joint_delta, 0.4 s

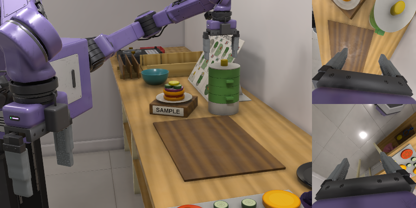R joints 150 0 -46 83 49 -91 -20, 468 -501 249, 0 0 -100, 0 100 0, 94. L joints 127 64 73 81 -23 -140 17, 506 431 262, 0 0 -100, 81 59 0, 94. Torso joints 676. Base. Camera 867 -954 543, -39 87 -31, 92 40 -3

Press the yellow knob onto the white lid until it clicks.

done
